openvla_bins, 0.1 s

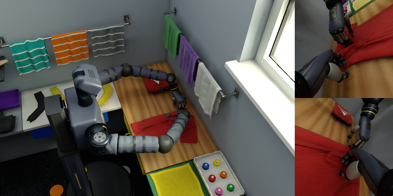R 214 164 2003, 0 69 73, 3 -73 69, 22, tips 15 28 124, 21 65 125, 4 65 125, -13 66 122, -27 68 109. L 211 65 2098, 0 69 72, -62 -57 54, 22, tips 15 -28 124, 21 -65 125, 4 -66 125, -12 -65 122, -28 -67 109. Base. Camera 2397, -1 -69 -73

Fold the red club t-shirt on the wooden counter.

128 130 130 128 127 128 58 128 128 128 128 128 128 128 128 128 128 128 128 128 128 128 128 130 130 128 128 128 60 128 128 128 128 128 128 128 128 128 128 128 128 128 128 128 128 128 128
